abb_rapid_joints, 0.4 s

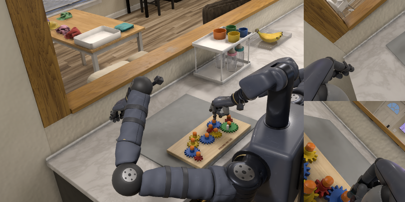R joints 78 97 -94 134 -140 33 -130, 445 -327 76, 29 6 -95, 93 24 30, 0, tips 21 44 80, 17 47 124, 6 43 75, -10 40 67, -22 39 60. L joints 104 42 -68 103 77 -95 51, 535 162 321, 1 0 -100, -99 13 -1, 96, tips 15 12 123, 21 -106 124, 4 -106 125, -13 -107 122, -28 -104 102. Torso joints 717. Base. Camera -274 998 1109, 55 -66 -52, -80 -59 -10
T_ROB_R: MoveAbsJ [78.1,96.6,-94.3,134.3,-139.8,32.5,-130.5], vmax, fine, tool0;
T_ROB_R: g_MoveTo 0.0;
T_ROB_R: Set_thumb [21.1,44.2,80.1];
T_ROB_R: Set_index [17.3,47.2,124.3];
T_ROB_R: Set_middle [5.8,43.3,74.6];
T_ROB_R: Set_ring [-10.3,40.1,66.6];
T_ROB_R: Set_little [-22.4,38.7,59.8];
T_ROB_L: MoveAbsJ [103.9,42.4,-68.0,103.4,77.4,-95.4,50.8], vmax, fine, tool0;
T_ROB_L: g_MoveTo 96.0;
T_ROB_L: Set_thumb [15.1,12.0,123.1];
T_ROB_L: Set_index [21.1,-105.7,124.2];
T_ROB_L: Set_middle [4.0,-106.2,125.3];
T_ROB_L: Set_ring [-12.5,-106.9,121.5];
T_ROB_L: Set_little [-28.1,-104.4,102.2];
Set_torso [716.9];
Set_base [0.0,0.0,0.0];

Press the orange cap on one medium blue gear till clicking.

T_ROB_R: MoveAbsJ [77.5,95.6,-94.3,133.0,-137.5,33.4,-132.1], vmax, fine, tool0;
T_ROB_R: Set_thumb [21.3,44.5,80.3];
T_ROB_R: Set_index [16.8,50.0,125.3];
T_ROB_R: Set_middle [5.9,43.4,75.2];
T_ROB_R: Set_ring [-10.4,40.1,66.5];
T_ROB_R: Set_little [-22.4,38.9,60.1];
T_ROB_L: MoveAbsJ [104.0,41.6,-68.2,102.3,77.3,-95.4,50.4], vmax, fine, tool0;
Set_torso [715.3];
